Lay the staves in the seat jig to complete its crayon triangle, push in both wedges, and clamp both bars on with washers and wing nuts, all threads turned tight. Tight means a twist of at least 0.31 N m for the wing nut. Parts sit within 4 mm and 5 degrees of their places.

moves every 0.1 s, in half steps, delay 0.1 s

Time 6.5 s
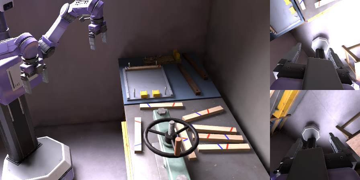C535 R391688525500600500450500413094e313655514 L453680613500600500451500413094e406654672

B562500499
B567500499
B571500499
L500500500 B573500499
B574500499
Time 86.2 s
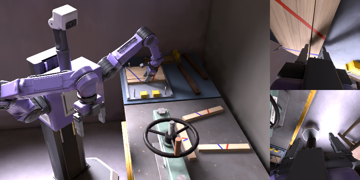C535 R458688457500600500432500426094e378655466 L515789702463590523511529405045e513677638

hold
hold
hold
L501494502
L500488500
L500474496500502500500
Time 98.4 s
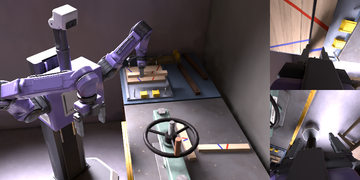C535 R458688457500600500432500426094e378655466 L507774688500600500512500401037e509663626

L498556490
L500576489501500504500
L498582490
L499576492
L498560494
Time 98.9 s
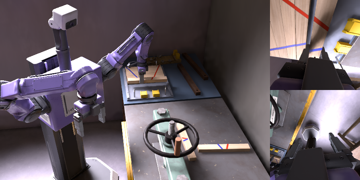C535 R458688457500600500432500426094e378655466 L507788686498600500512500401037e511669632

L499544498
L502528499
L502518499500500500510
L500510500500500500508
hold
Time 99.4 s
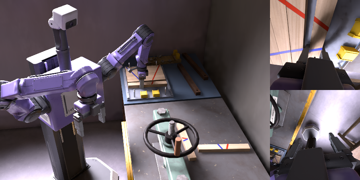C535 R458688457500600500432500426094e378655466 L507794686498600500512500401047e511672635

hold
L502498499
L509496501507500502500
L520490501518500502500
L537482503534500504500
L551476504543500505500
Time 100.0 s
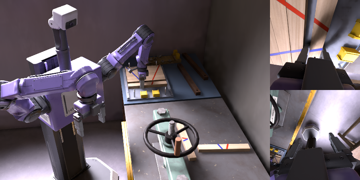C535 R458688457500600500432500426094e378655466 L509794686497600505512505401045e513671632

L550476509541502506500
L537482514531500503500e528510438
L520490525518500502500
L506496532
L499498532
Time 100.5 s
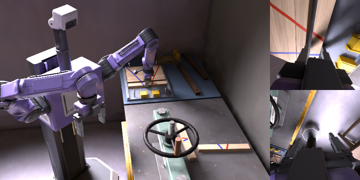C535 R458688457500600500432500426094e378655466 L516790688494596527511527404045e517672621

L497500527
hold
L499500509
hold
hold
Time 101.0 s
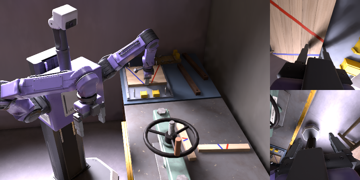C535 R458688457500600500432500426094e378655466 L516790693494596527511528405045e518674623

hold
L500496500
L501492497
L502480495502500499500
L505466490
L515454473499500498500
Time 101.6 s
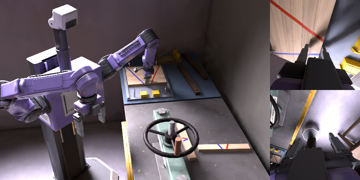C535 R458688457500600500432500426094e378655466 L517788692495596528511528405045e517672621

L529446453498500494500
L550448423495498491500
L568454397493498488500e482464406
L584464377491498486500e481472398
L593472362490498485519e478476397
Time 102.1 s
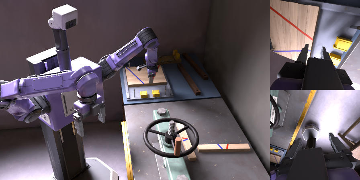C535 R458688457500600500432500426094e378655466 L525779680499597526513526404045e515666610

L600476358490498485500e475482400
L605478358490498485500e474486407
L608480361490500485500e474494414
L613480363489500483500e475500422
L618480366489500483500e480508429
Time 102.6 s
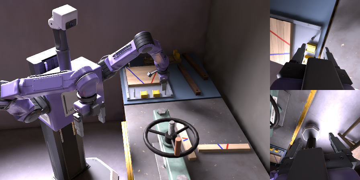C535 R458688457500600500432500426094e378655466 L545774652509598520517518403064e511663590

L622480369490500485500e484516434
L624482370491500486500e490522440
L624482370491500486500e495528446
L624482370492500486500e499532451
L620484369492500486500e502536454
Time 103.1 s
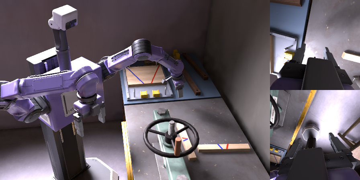C535 R458688457500600500432500426094e378655466 L572770624520597514519510402064e508668574

L616484366493500488500e505542456
L613484363493500488500e507544461
L609486358494502489500e510550464
L605486358494502489500e512552470
L603492359494502489500e519560476
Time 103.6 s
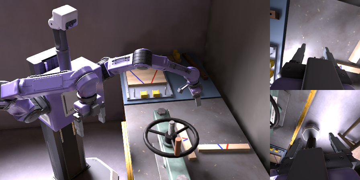C535 R458688457500600500432500426094e378655466 L593767599527596511519506402064e508675567

L598498363494500489500e522564483
L585508380496500489500e529566491
L570518403496500491500e527562498
L550522434e522552502
L532522460e517538504
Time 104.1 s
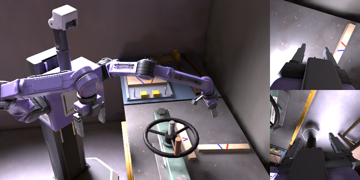C535 R458688457500600500432500426094e378655466 L611768573532594508519502402064e514690563

L516516481e510524503
hold
hold
hold
L501498502
hold
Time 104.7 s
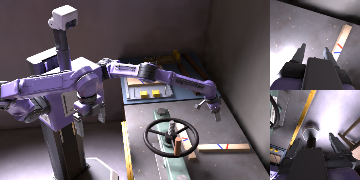C535 R458688457500600500432500426094e378655466 L613770571533594507519501402064e515693564

hold
L501500504
hold
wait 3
B500500495
B500500481
